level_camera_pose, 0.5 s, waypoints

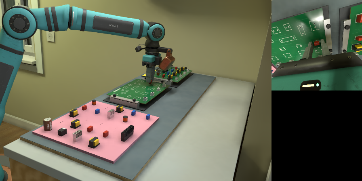R 87 350 1165, 0 100 0, 46 0 89, 28. Camera 409, 2 33 94, 100 -5 0
R522587541500600500546500589028

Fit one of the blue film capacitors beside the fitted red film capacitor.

R512584497500600500546500589028
